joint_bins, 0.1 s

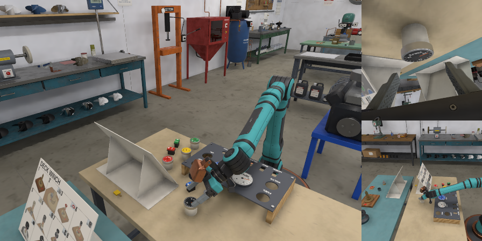R joints -6 7 103 -53 43 76, 841 -39 932, 60 -48 -64, 62 79 0, 83. Base. Camera 1383 393 1603, -67 -60 -44, -66 75 -1

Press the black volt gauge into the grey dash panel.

128 128 128 128 128 128 191 128 128 128
